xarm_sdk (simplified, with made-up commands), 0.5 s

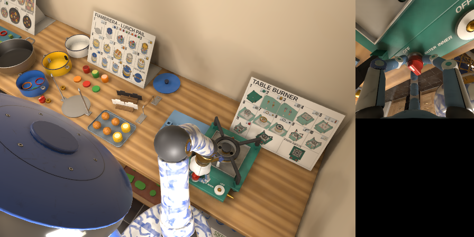R 364 102 923, -3 11 -99, -93 -35 -1, 36, tips 0 -25 146, 22 15 146, -23 12 147. Base. Camera -126 -104 2079, 49 31 -81, 53 -85 1
arm.set_servo_cartesian([364.2, 102.0, 923.5, -179.5, 6.4, -69.2])
arm.set_gripper_position(214)
arm.move_thumb(0.0, -24.9, 145.5)
arm.move_index(22.0, 14.6, 146.2)
arm.move_middle(-23.4, 12.0, 146.5)
base.move(0.0, 0.0, 0.0)

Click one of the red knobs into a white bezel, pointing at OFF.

arm.set_servo_cartesian([364.1, 101.9, 923.4, -179.5, 6.4, -69.1])
arm.set_gripper_position(217)
arm.move_thumb(0.0, -24.3, 146.3)
arm.move_index(21.2, 12.1, 146.3)
arm.move_middle(-20.4, 11.3, 146.6)
base.move(0.1, 0.0, 0.0)
